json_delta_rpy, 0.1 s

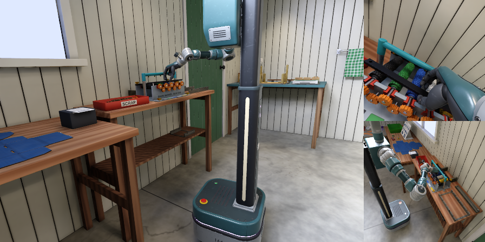R 514 -183 953, 25 17 -95, 96 -14 23, 23, tips 15 27 124, 24 66 125, 7 65 125, -10 40 66, -21 40 59. Base. Camera -290 1073 1015, 47 -84 -25, -88 -48 -4

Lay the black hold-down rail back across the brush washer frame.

{"arm": {"position": {"x": 0.8, "y": 3.7, "z": -1.4}, "rotation": {"roll": -2.5, "pitch": 1.3, "yaw": -1.4}, "grip": 0.25}}
